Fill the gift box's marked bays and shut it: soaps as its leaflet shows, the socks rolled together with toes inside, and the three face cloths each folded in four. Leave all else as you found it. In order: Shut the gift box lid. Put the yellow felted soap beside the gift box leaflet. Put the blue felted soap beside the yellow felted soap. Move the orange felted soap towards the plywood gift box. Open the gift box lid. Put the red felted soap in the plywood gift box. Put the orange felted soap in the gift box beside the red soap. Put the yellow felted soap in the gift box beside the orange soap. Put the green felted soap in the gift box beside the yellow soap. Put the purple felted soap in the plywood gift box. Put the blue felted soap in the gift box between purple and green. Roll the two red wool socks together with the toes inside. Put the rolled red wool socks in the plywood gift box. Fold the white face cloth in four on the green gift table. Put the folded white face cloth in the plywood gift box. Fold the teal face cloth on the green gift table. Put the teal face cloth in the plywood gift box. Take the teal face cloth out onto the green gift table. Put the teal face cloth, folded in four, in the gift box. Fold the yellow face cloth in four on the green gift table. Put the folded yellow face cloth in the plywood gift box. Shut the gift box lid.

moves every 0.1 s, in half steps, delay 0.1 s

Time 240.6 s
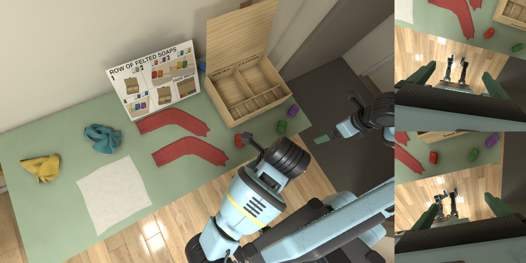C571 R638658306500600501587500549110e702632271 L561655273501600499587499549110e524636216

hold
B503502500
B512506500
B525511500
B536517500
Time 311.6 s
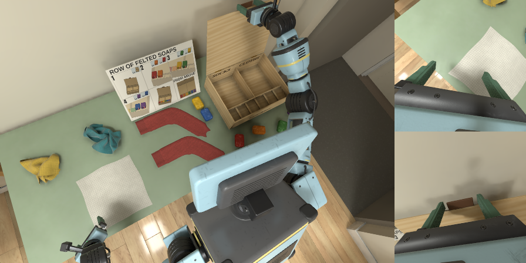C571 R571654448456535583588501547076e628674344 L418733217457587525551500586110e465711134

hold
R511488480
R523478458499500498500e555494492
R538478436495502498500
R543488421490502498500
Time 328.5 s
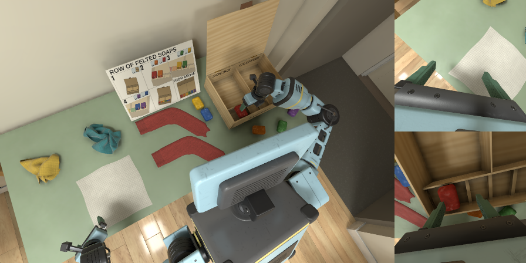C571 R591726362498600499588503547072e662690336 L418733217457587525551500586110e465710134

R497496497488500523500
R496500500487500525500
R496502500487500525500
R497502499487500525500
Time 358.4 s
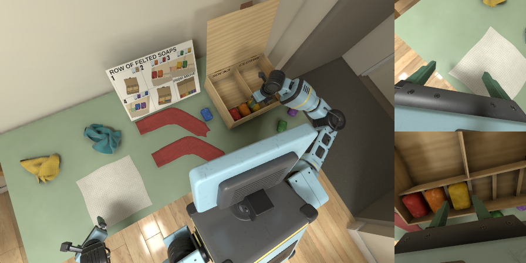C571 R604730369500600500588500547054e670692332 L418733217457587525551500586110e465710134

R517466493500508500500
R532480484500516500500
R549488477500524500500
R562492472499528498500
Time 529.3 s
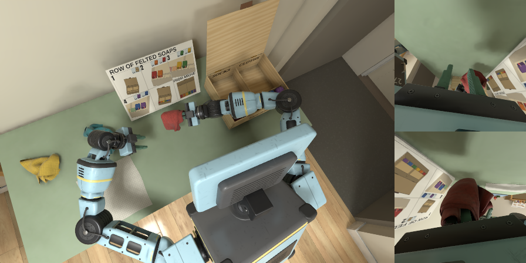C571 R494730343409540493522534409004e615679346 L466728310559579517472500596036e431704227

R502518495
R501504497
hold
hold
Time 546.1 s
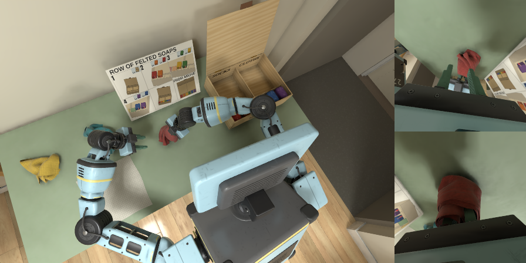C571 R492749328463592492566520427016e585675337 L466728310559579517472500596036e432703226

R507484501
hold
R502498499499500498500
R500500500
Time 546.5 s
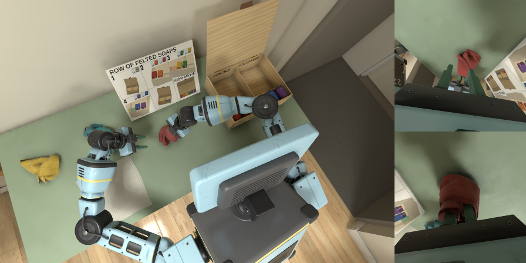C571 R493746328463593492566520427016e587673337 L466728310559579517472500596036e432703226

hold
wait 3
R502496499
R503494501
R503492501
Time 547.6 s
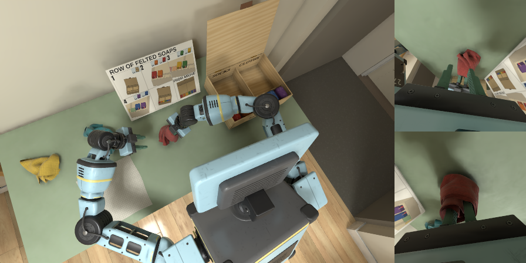C571 R493744328463593492566519427016e588672337 L466728310559579517472500596036e432703226

hold
R500500500500500500496
hold
R500500500500500500497
hold
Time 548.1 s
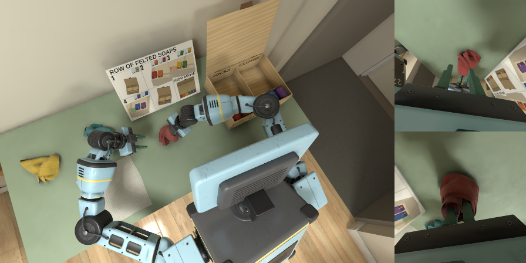C571 R494744328463593492566519427008e588672337 L466728310559579517472500596036e432703226

R500500500500500500497
hold
hold
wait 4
R503502501500500506500
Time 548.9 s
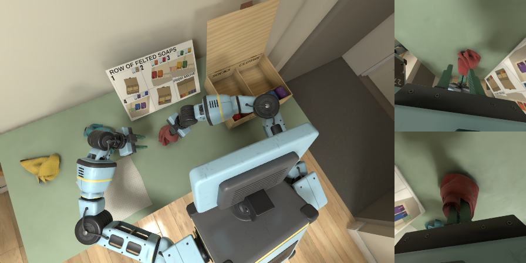C571 R494744328463593492566519427004e588672337 L466728310559579517472500596036e432703226

R507502501499498513500e526498511
R512502502496498521500
R514502503495498524500
R514500503496498526500
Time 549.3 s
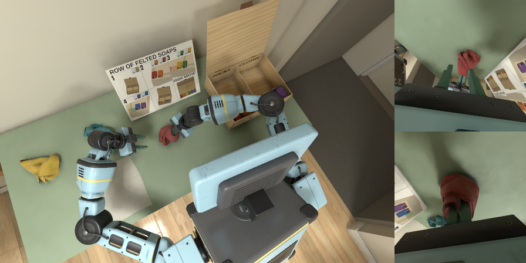C571 R495745329453588490564526428004e593673339 L466728310559579517472500596036e432704227

R514498503496498526500
R514498503496498526500
R512496503496498526500
R511490506498498527500e546508511
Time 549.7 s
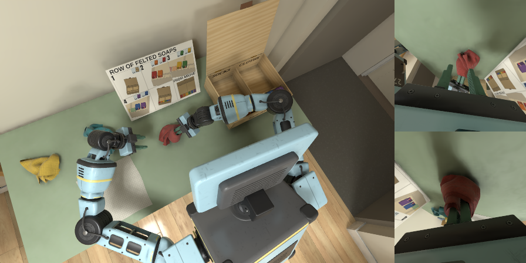C571 R498744329437576487559537428004e604676344 L466728310559579517472500596036e432704226

R512484508500498526500
R512476508502498525500
R514474507504498524500
R511470506506496526500e544510506
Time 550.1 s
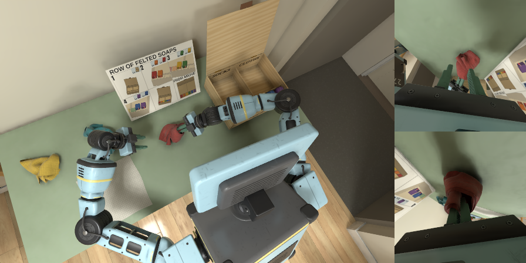C571 R501740331423562487551548429004e614678345 L466728310559579517472500596036e432703226

R511470506507496523500e544528507
R513470510513496521500e544538507
R512470512519496518500e544542506 Le501500502
R510468513519496518500e538542503
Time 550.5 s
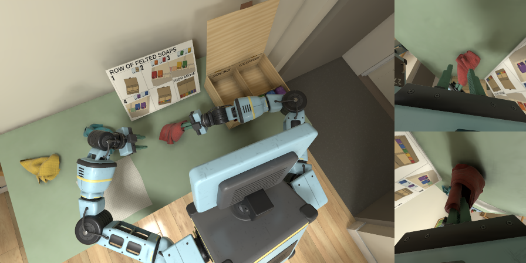C571 R504733333414550489544563436004e624683347 L466728310559579517472500596036e432704227

R509468516518496516500e538534502
R510466518520496516500
R508462518520494517500
R507464517519494518500
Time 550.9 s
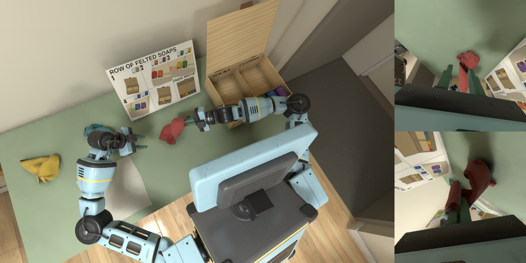C571 R506726336409540493537576448004e631690347 L466728310559579517472500596036e432704227

R506462519519496518500
R507460521520496517500
R507458523520496517500
R507456521519494518500
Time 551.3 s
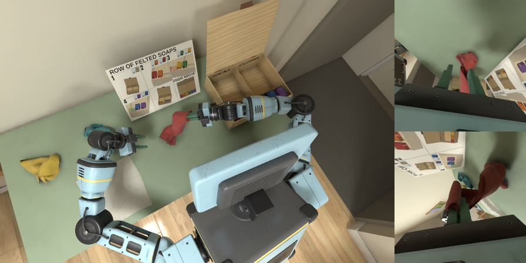C571 R508717341404528495528588462004e636690346 L466728310559579517472500596036e432704227

R505458522518494516500
R503464518514496513500
R501476513510498509500
R500488506506500504500
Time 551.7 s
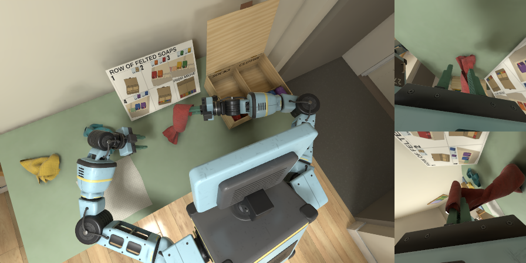C571 R509709345402519494519595474004e639686345 L466728310559579517472500596036e432704227

R501496502
hold
hold
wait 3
R500500500536492504500
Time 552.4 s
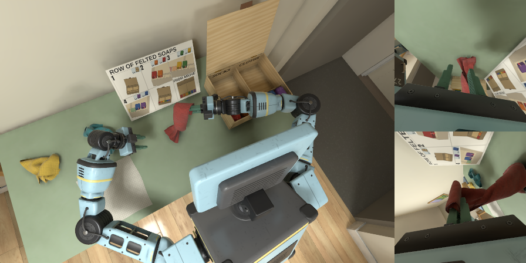C571 R509708345402518495518595475004e639686345 L466728310559579517472500596036e432704227

R500500500575486508500
R500500500589484506500
R500500500589484506500
R499498498587484507500
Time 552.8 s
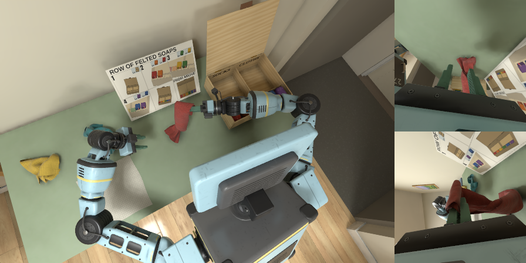C571 R509708345402517495515594530004e639686345 L466728310559579517472500596036e432704227

R500500500587484507500
R500500500587484507500
R500500500587484507500
R500500500589482506500
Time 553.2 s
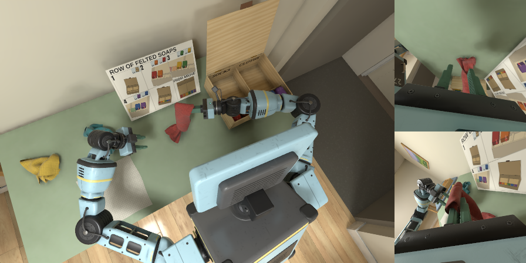C571 R509708345402517495505554584004e639686345 L466728310559579517472500596036e432704227

R500500500587484507500
R500502500587484507500
R500502500587484507500
R500500500587484507500
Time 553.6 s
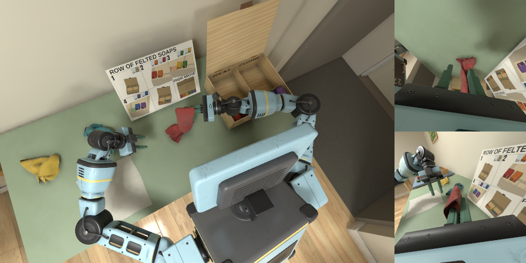C571 R509708345402517495493489599004e639686345 L466728310559579517472500596036e432704227

R500500500587484507500
R500500500589484506500
R500500500587484507500
R500500500587484507500
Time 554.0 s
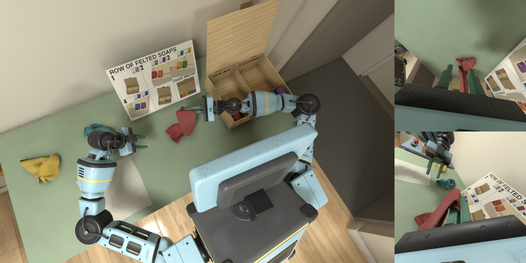C571 R509708345402517495485435574004e639686345 L466728310559579517472500596036e432704227

R500500500587484507500
R500500500587484507500
R500500500587484507500
R500500500589484506500
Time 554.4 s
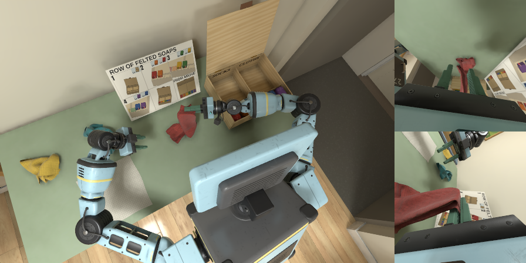C571 R509708345402517495482403514004e639686345 L466728310559579517472500596036e432704227

R499500498584482504500
R501494491560482499500
R505488485536484493500e499486498
R505490485528484488500
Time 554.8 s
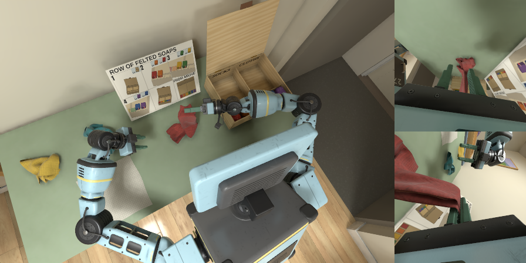C571 R509707344402521492486413452004e639684345 L466728310559579517472500596036e432704227

R503496488526486485500
R504498490526486485500
R505502491526486485500
R505502496526488485500
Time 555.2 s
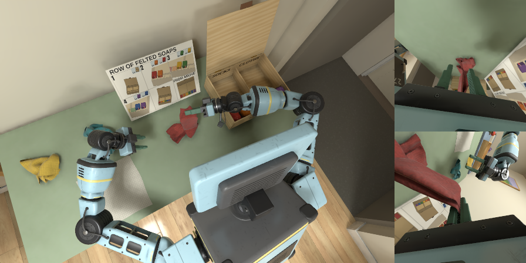C571 R510706341407534487483427434004e638679344 L466728310559579517472500596036e432704227

R506504498526488485500
R506506498526486485500
R506506498525486483500
R506506500525488483500
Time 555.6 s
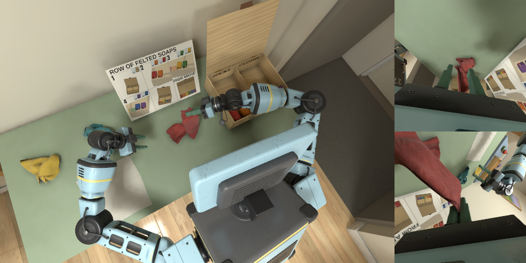C571 R511707340413547486482444419004e636674343 L466728310559579517472500596036e432704227

R509506501525488481500
R511506500525486481500
R511506500524486479500
R513506499522486480500
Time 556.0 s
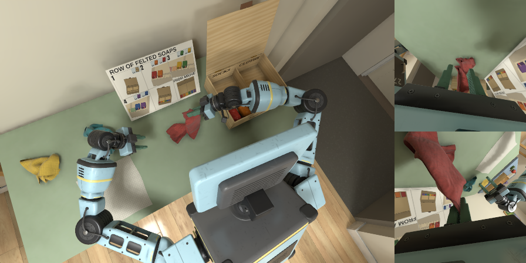C571 R513708340421560488483461410004e633669342 L466728310559579517472500596036e432704227

R513506501522484480500
R511506500520482481500e480476493
R510506498520482481500
R510508498520482481500
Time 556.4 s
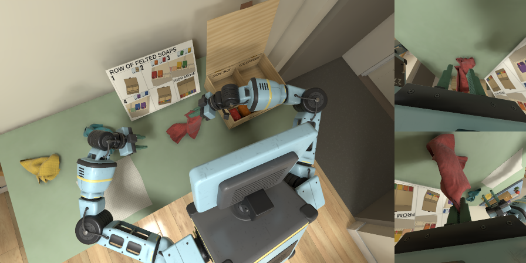C571 R516710340434575491491480402004e629664341 L466728310559579517472500596036e432704227

R508508499521480483500
R508506499519480483500
R509506501519480483500
R508506499518478481500
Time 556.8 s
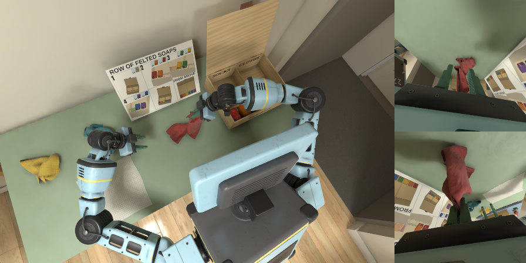C571 R518711340445583494503494400003e625661340 L466728310559579517472500596036e432704227

R507506497516476482500
R507504497516476482500
R510504498516476482500
R510504498515476483500
